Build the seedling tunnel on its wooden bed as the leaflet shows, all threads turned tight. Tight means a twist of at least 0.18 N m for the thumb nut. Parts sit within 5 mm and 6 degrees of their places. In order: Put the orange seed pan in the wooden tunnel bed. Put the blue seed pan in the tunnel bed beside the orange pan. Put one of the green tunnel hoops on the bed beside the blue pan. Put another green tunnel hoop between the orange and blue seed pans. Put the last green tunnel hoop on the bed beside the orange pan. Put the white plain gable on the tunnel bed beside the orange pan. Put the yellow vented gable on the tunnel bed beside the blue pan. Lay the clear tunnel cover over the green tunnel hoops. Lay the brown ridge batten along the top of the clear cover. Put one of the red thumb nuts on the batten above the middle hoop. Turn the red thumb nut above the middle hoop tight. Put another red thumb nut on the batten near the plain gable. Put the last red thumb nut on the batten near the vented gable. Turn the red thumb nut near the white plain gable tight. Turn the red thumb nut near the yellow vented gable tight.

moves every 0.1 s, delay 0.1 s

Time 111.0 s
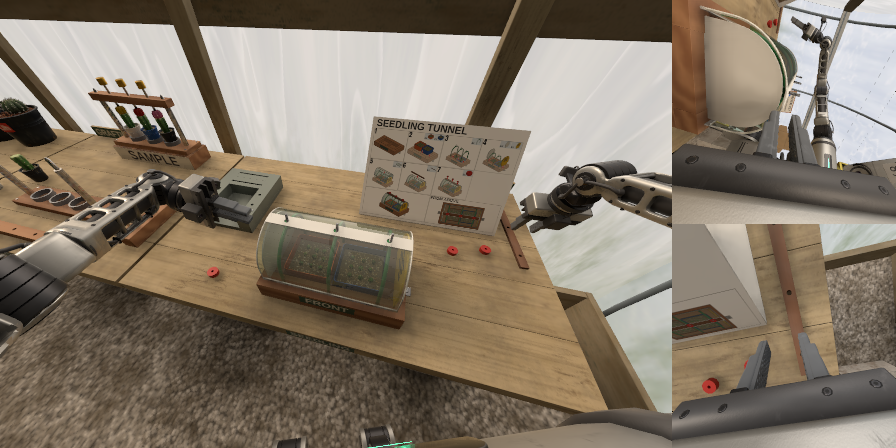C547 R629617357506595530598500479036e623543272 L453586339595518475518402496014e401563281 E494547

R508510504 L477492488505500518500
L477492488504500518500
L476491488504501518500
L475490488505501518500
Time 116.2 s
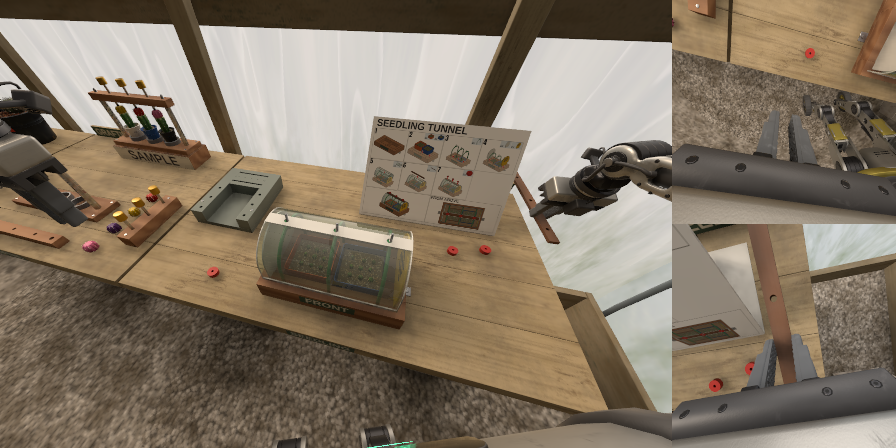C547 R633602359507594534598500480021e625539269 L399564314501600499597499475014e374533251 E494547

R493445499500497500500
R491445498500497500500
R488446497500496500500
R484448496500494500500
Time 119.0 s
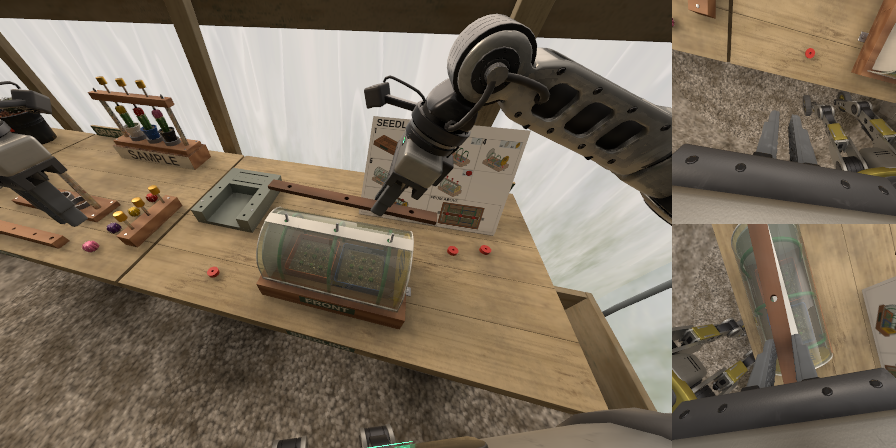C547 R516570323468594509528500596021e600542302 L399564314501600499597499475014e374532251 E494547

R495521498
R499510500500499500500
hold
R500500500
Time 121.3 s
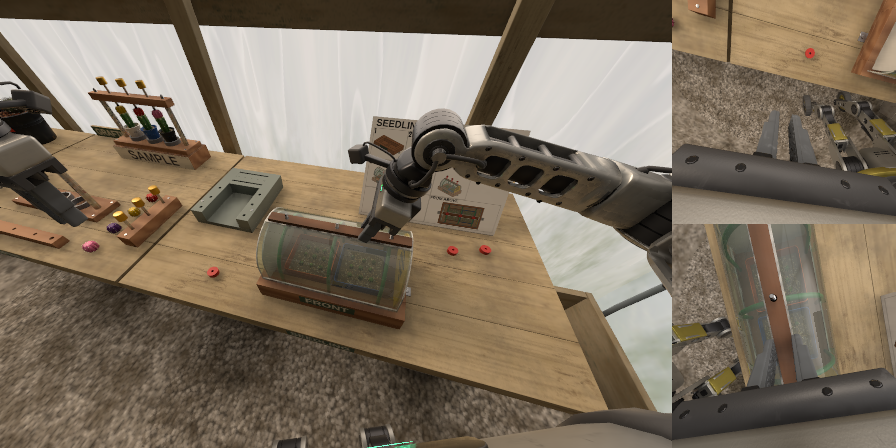C547 R515587327467594509524499597029e601547300 L399564314501600499597499475014e373532251 E494547

hold
R500496500
R500490500
R501480500
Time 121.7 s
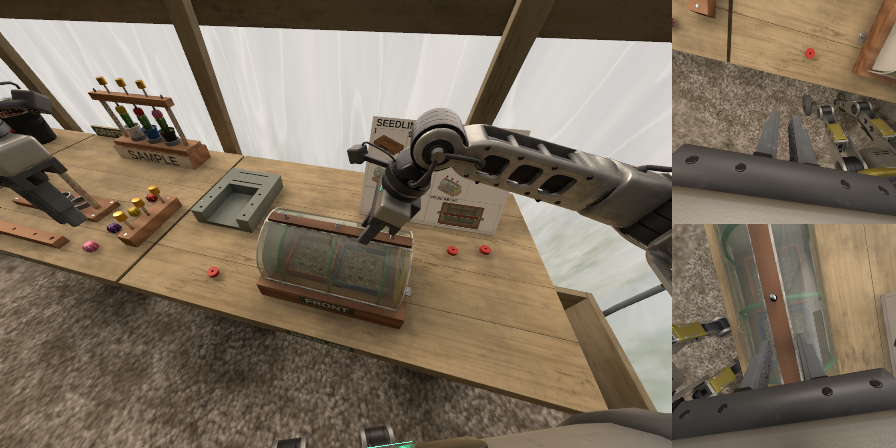C547 R515587327467594509525499597032e600547300 L399564314501600499597499475014e373532251 E494547

R504470500500498500500
R509468502499495499500
R515474504499492498500
R522486507499489497500
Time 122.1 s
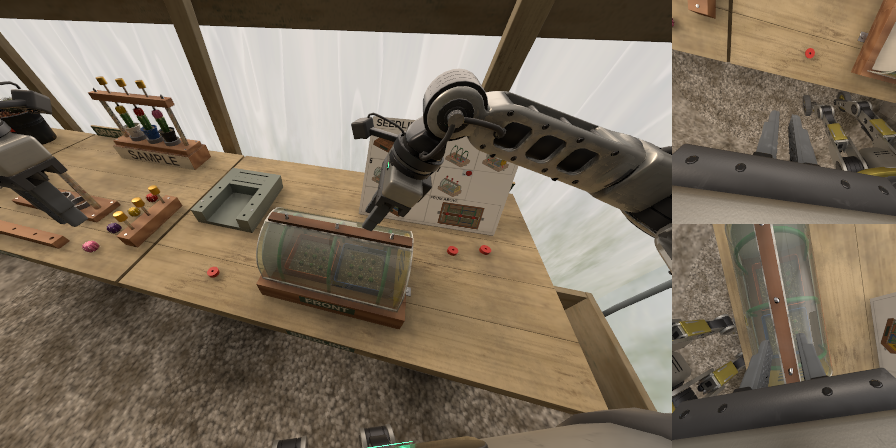C547 R517576328468594508521499598032e601542301 L399564314501600499597499475014e373532251 E494547

R530498509499485496500
R534507510500483495510
R535515510500483494500
R536521510500482494500
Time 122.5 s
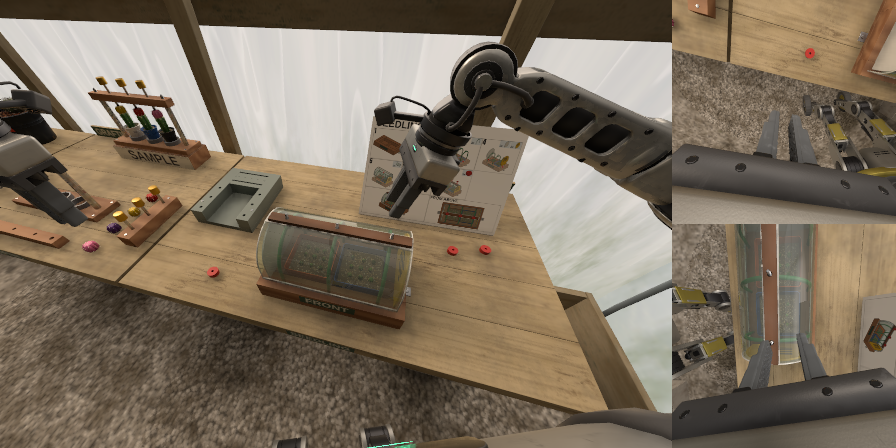C547 R529573331472596501500500600042e605540298 L399564314501600499597499475014e373532251 E494547

R536524511501482495500
R536526511502482495500
R536529510502482495500
R536530511502482495500
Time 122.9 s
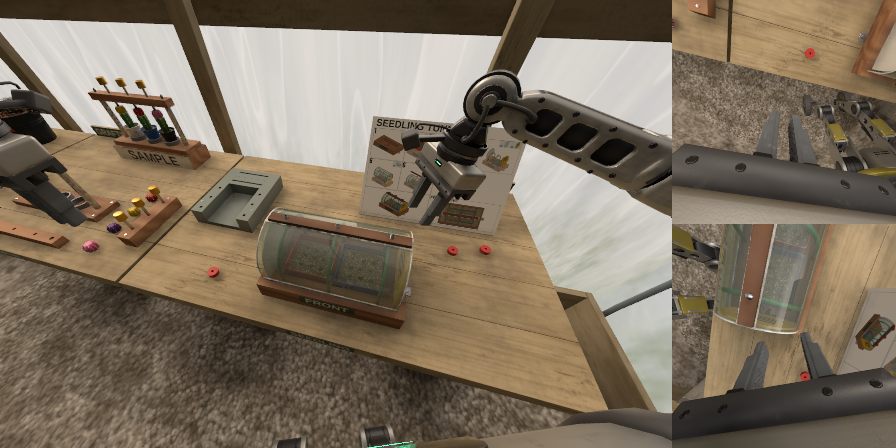C547 R544583336480598495474499597042e610542293 L399564314501600499597499475014e373532251 E494547

R535531512502482495500
R535533512502482495500
R536534512503482495500
R536535512504482495500
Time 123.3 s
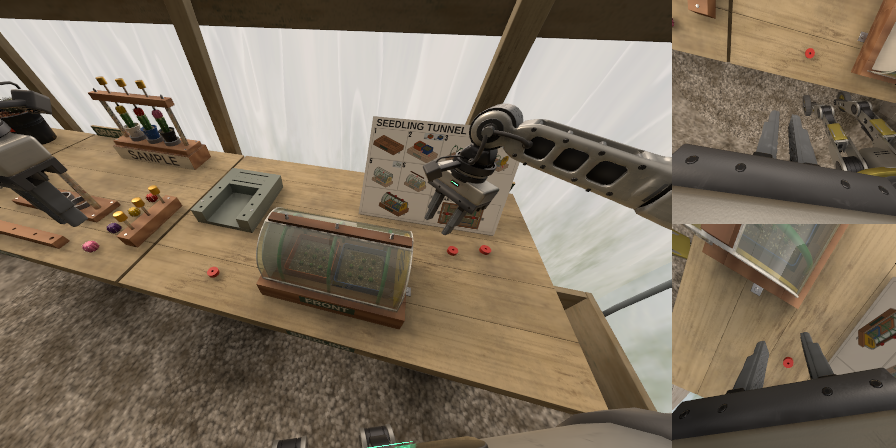C547 R560597341489599494449500586042e612545289 L399564314501600499597499475014e373532251 E494547

R535536512504482495500
R534536511504483496500
R533534511504484497500
R528529509503486497500
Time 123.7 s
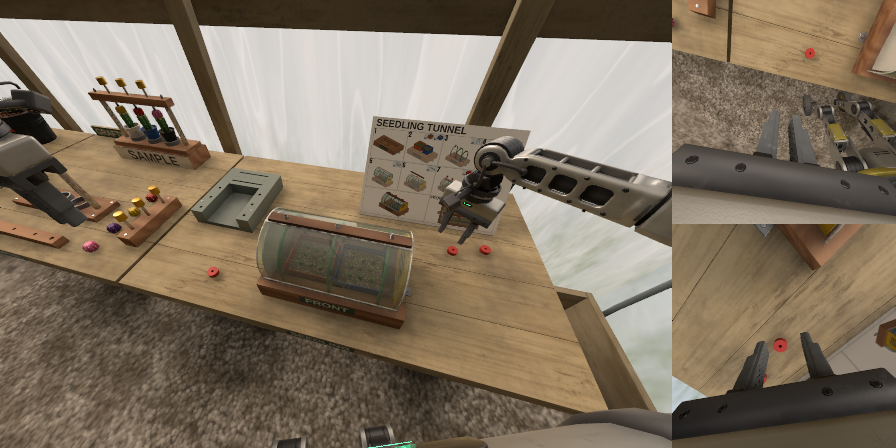C547 R575613346497600497428500570042e614548286 L399564314501600499597499475014e373532251 E494547

R518520507502490498500
R509511504502495499500
R503504501501498499500
R501501500
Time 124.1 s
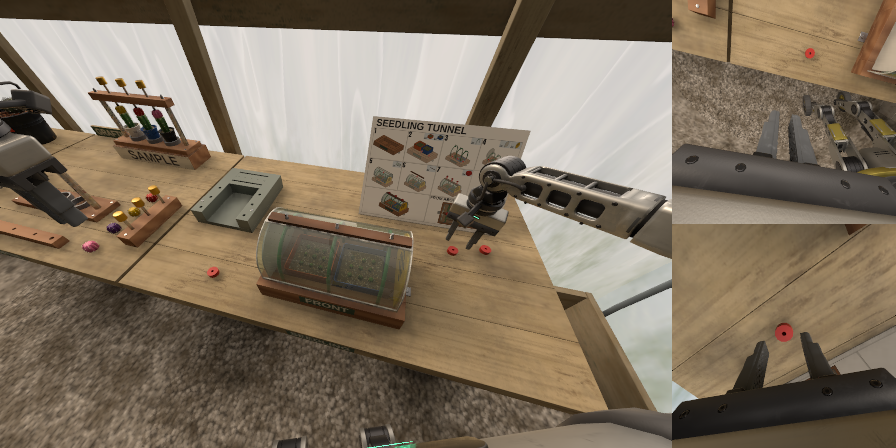C547 R584622349500600500418500558042e614550285 L399564314501600499597499475014e373532251 E494547

hold
hold
R500506501
R500514501
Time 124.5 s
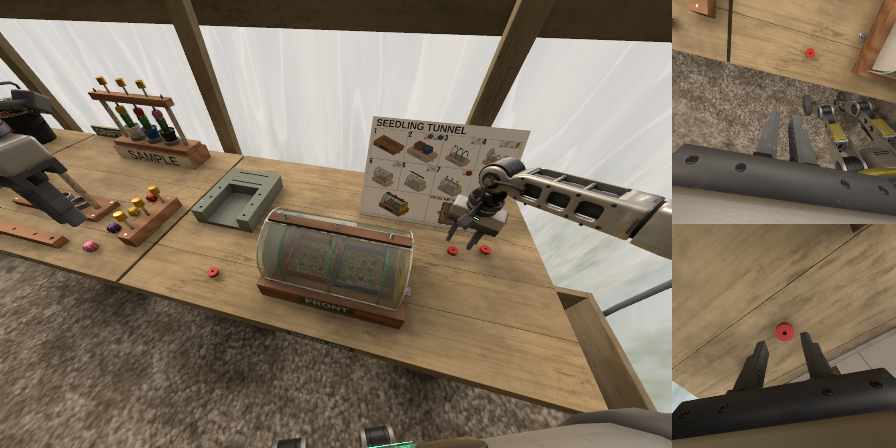C547 R584622349500600500418500557042e614550285 L399564314501600499597499475014e373532251 E494547

R500519501499500501500
R499519501e495504504
R499518500
R500514500
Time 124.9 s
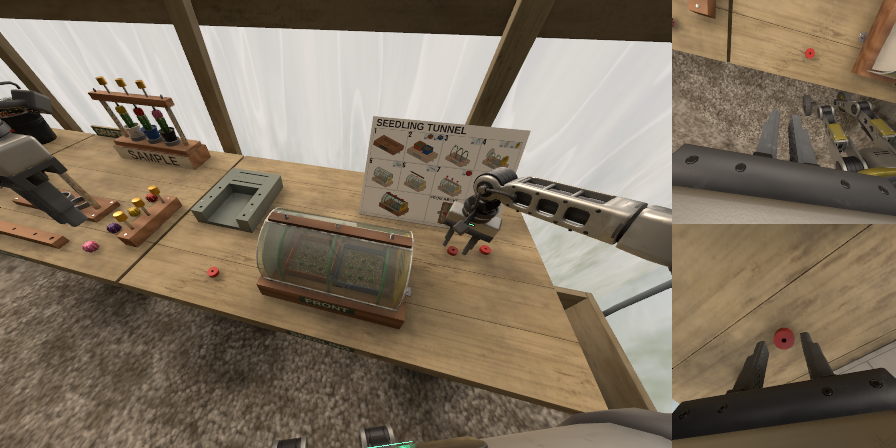C547 R584630349500600499418500557042e612553287 L399564314501600499597499475014e373532251 E494547

R500509499
R500502500
hold
R500499500500500500460
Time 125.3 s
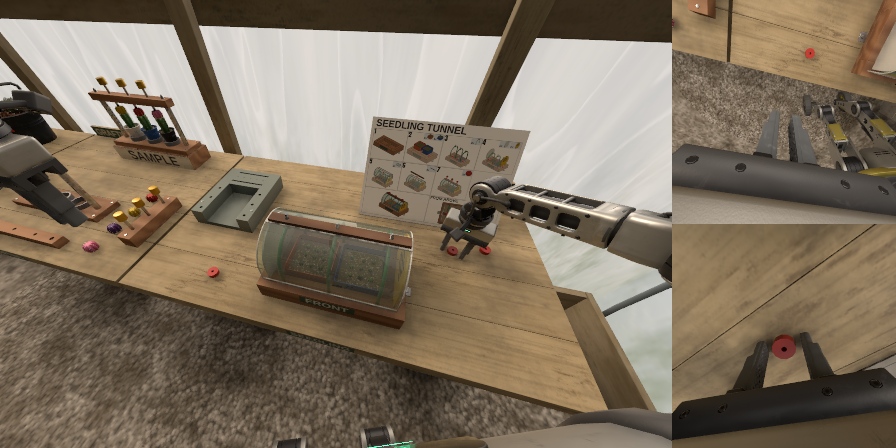C547 R584634349500600500418500557042e611554287 L399565314501600499597499475014e373532251 E494547

R500500500500500500460
R500500500500500500466
hold
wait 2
R500493500
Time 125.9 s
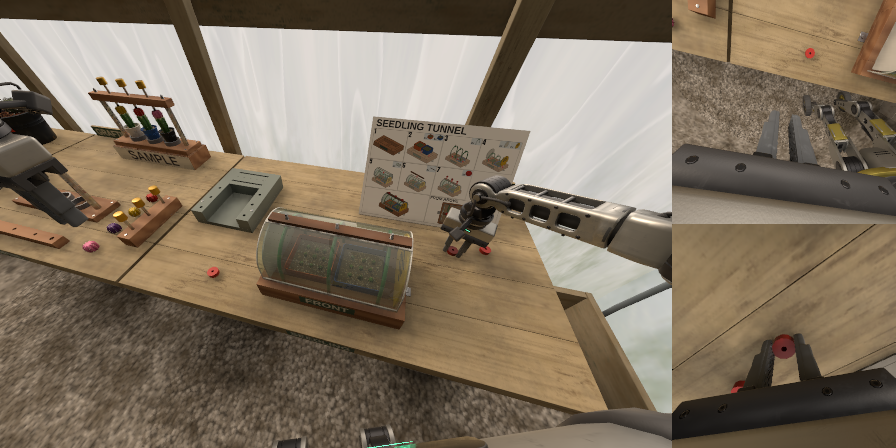C547 R584634349500600500418500557026e611554287 L399565314501600499597499475014e373532251 E494547

R500483500
R497469500500499500500
R492458499500498500500
R485453498500495500500
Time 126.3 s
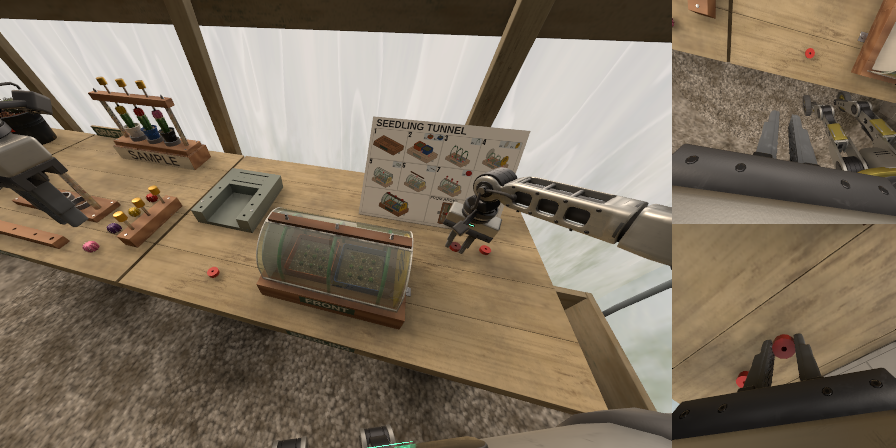C547 R583626349500600500418500557026e613551286 L399565314501600499597499475014e373532251 E494547

R477453497500493500500
R469457496500491500500
R463461495499489500500
R458466494499488500500
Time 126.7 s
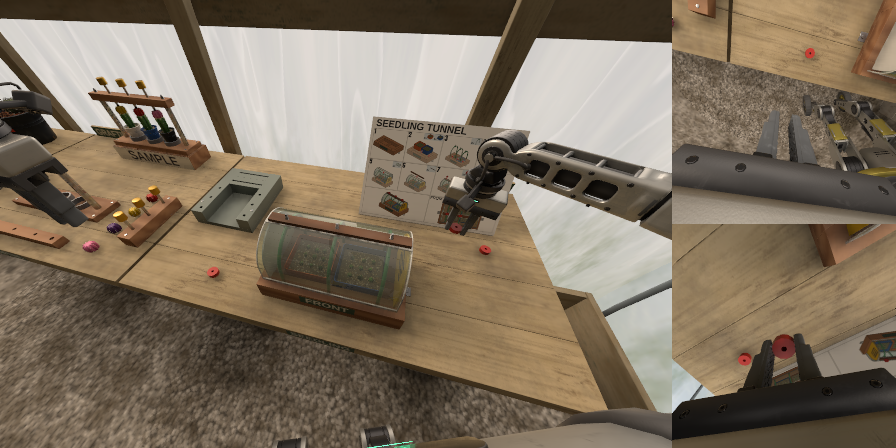C547 R572604348500600500411500546026e612545289 L399565314501600499597499475014e373532251 E494547

R455470494500487500500
R453474493500486500500
R452477493500485500500
R450480493500485500500
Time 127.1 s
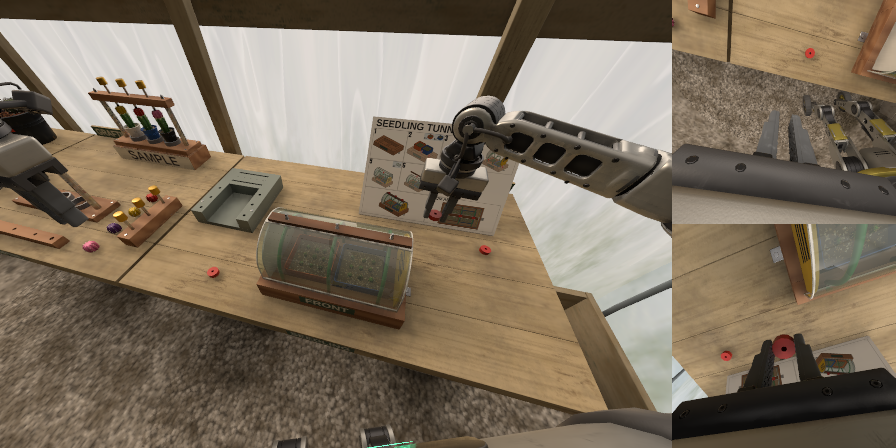C547 R555593345500600500405500530026e607543296 L399565314501600499597499475014e373532251 E494547

R449482493500485501500
R448484493500485501500
R448486492500484500500
R448488492500484500500
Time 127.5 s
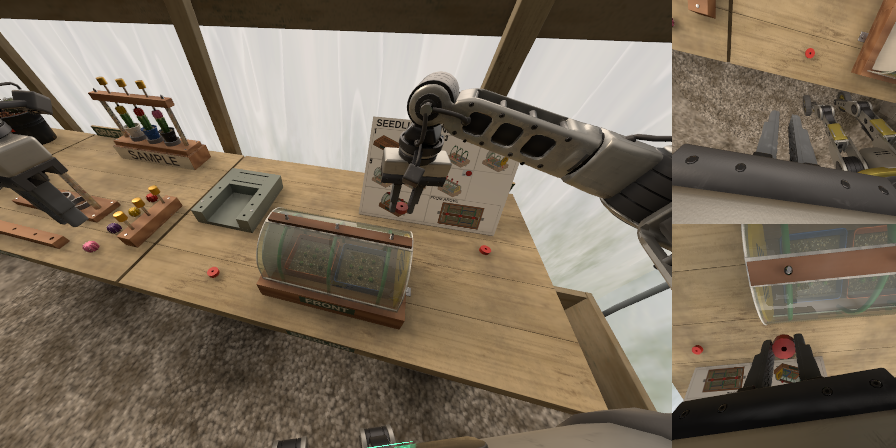C547 R533585342500600500400500508026e594542306 L399565314501600499597499475014e373532251 E494547

R448490492500484500500
R450491493500485500500
R454493493500486500500
R465495495500490501500
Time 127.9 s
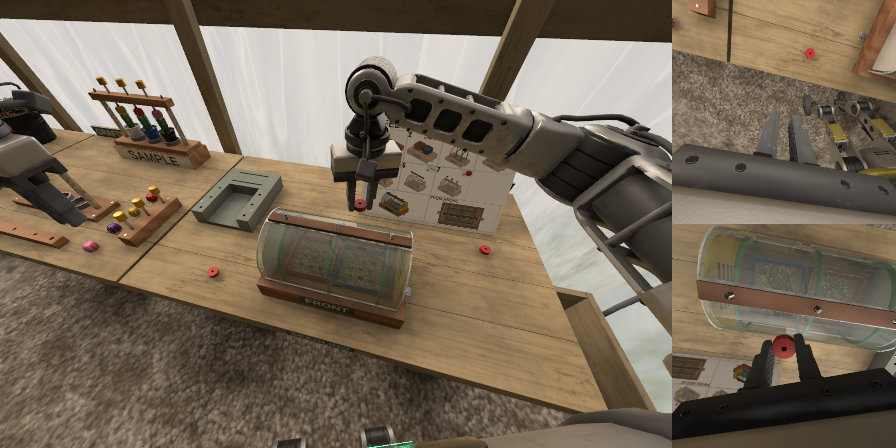C547 R508579338500600500402500481026e572539315 L399565314501600499597499475014e373532251 E494547

R478497497500494501500
R491499499
R498500500500499500500
R500500500
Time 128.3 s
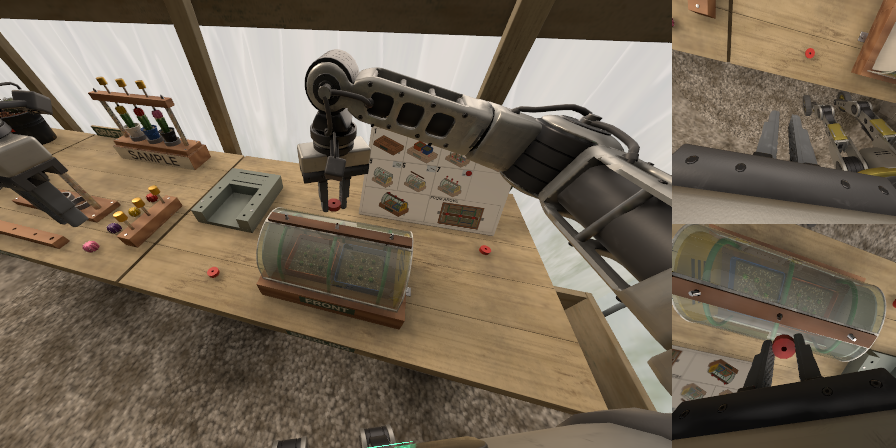C547 R500578337500600500404500473026e567538316 L399565314501600499597499475014e373532251 E494547

hold
R500500499
R501502495e503496500
R503505491e509493499
R504506487e509493499 L500499500
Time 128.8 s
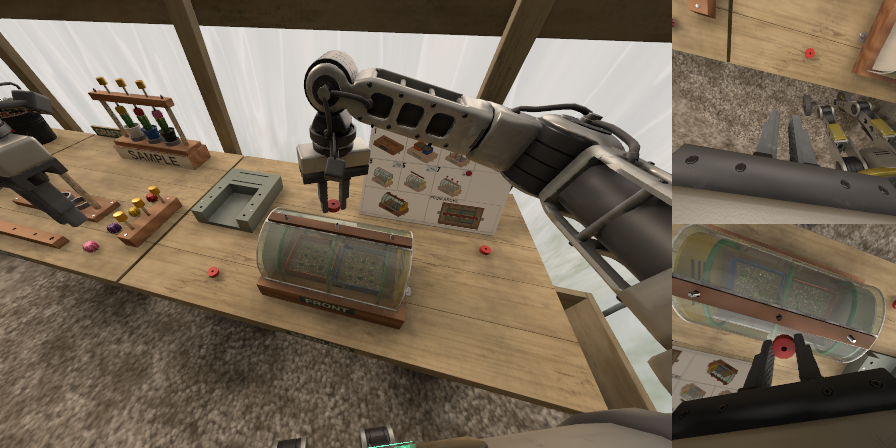C547 R500579336500600500404500473026e568537316 L399565314501600499597499475014e373532251 E494547

R504507486
R503507490
R502508495
R500509498
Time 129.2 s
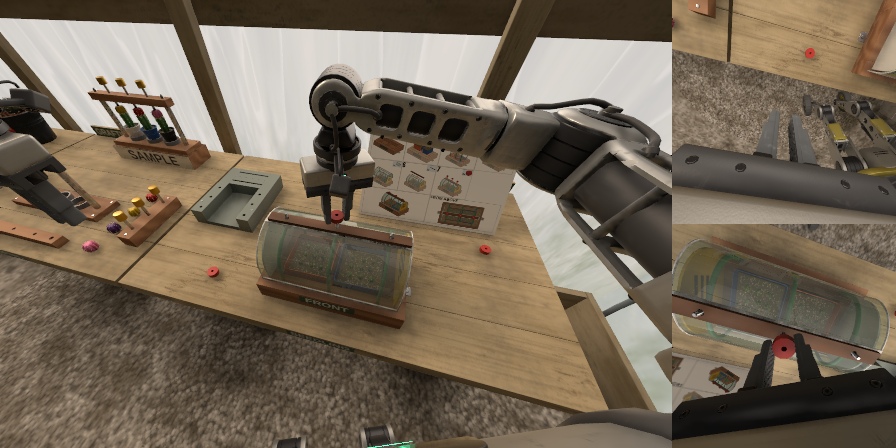C547 R501582331500600500404500473026e571537315 L399564314501600499597499475014e373532251 E494547

R500508500
R500505500
hold
hold
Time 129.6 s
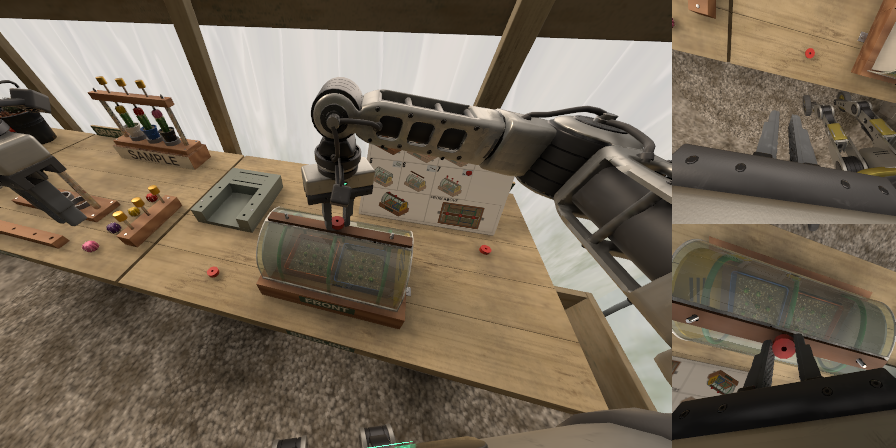C547 R501584331500600500404500473026e571538315 L399564314501600499597499475014e373532251 E494547

hold
R500501500500524500500
R500501500500548500500
R500501500500557500500
R500501500500558500500
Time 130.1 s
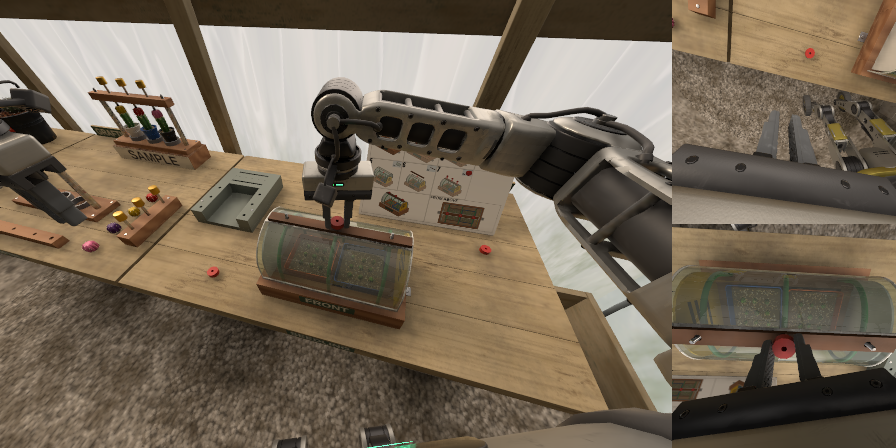C547 R501584331500600500400500508026e571538315 L399564314501600499597499475014e373532251 E494547

R500501500500559500500
R500501500500559500500
R500501500500558500500
R500501500500558500500
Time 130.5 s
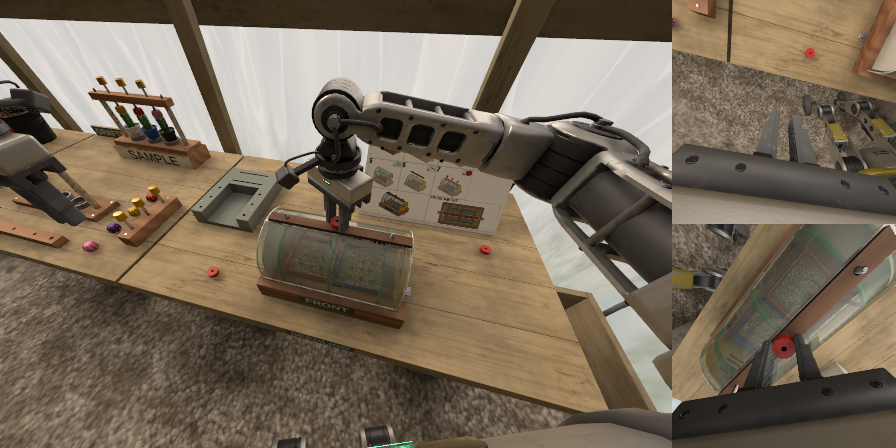C547 R501584331499600500442500581026e571540315 L399564314501600499597499475014e373532251 E494547

R500501500500558500500
R500501500500558500500
R500501500500558500500
R500501500499558500500
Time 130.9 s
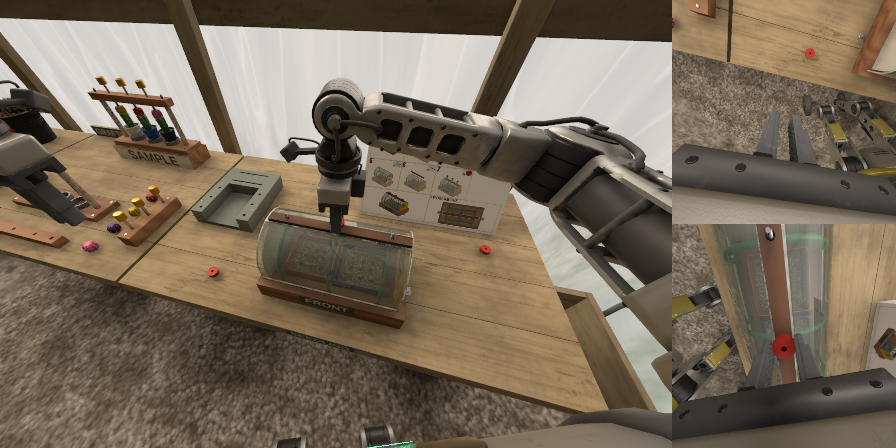C547 R501584331499600500535500594026e571541315 L399564314501600499597499475014e373532251 E494547

R500501500499558500500
R500501500500558500500
R500501500500558500500e499494501
R500501500500558500500
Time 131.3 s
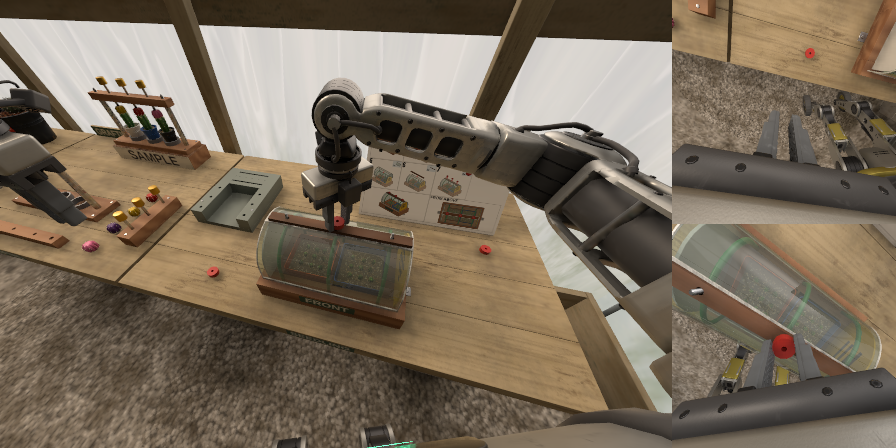C547 R502585331500600500590500544026e571543315 L399564314501600499597499475014e373532251 E494547

R500501500500558500500
R500501500500558500500
R500501500499559500500
R500501500500559500500
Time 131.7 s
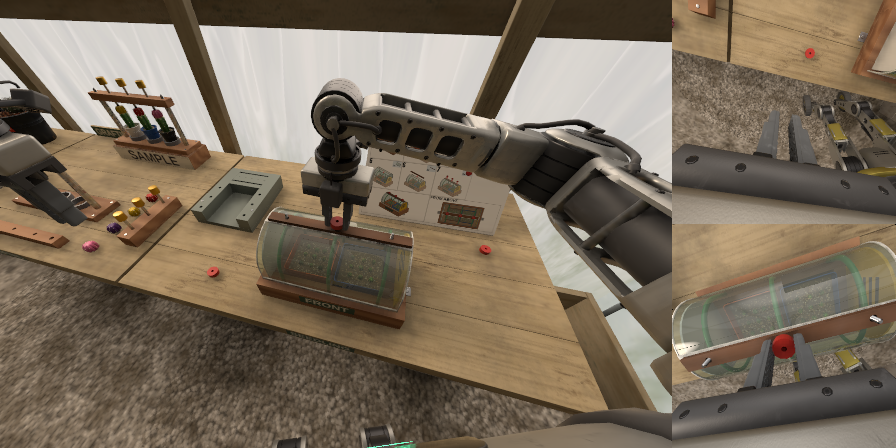C547 R502585331500600500592500460026e571542315 L399564314501600499597499475014e373532251 E494547

R500501500500558500500
R500501500500554500500
R500501500500534500500
R500501500500512500500
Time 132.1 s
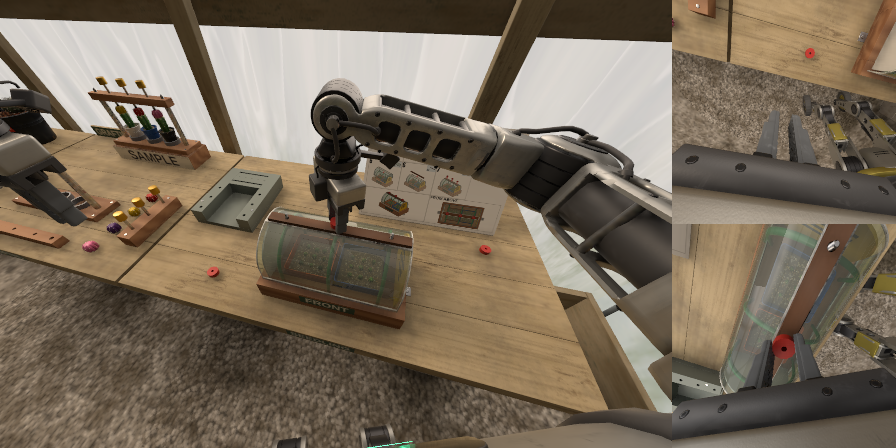C547 R502585331500600500530500405026e570544315 L399564314501600499597499475014e373532251 E494547

R500501500500502500500
hold
R500501500500500500510
hold
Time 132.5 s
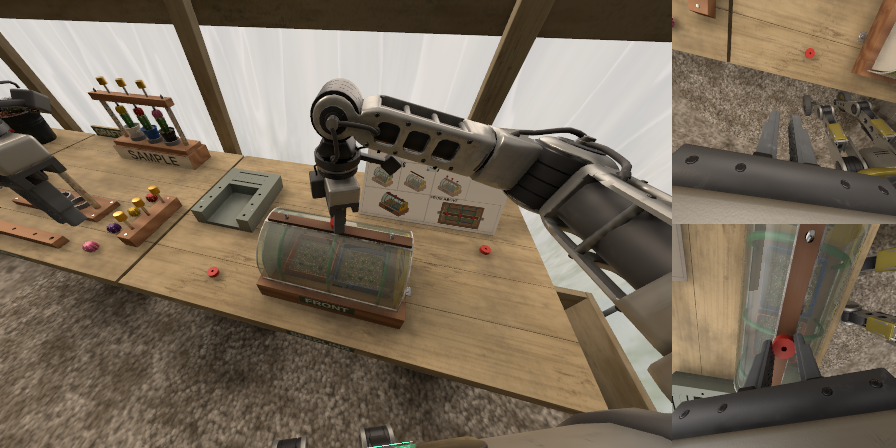C547 R502585331500600500520500402026e570544315 L399564314501600499597499475014e373532251 E494547

hold
hold
R500500500500496500500
R500500501500476500500
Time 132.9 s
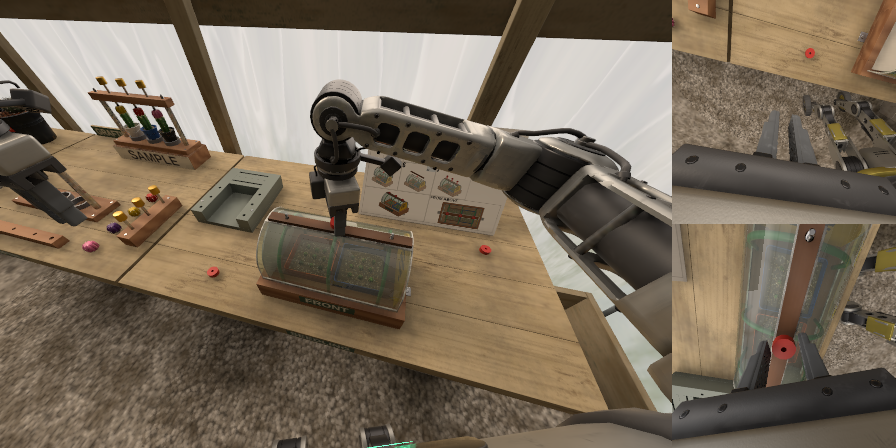C547 R501585331500600500520500402036e570544315 L399564314501600499597499475014e373532251 E494547

R500500501500455500500
R500500500500446500500
R500500500500444500500
R500499500500443500500
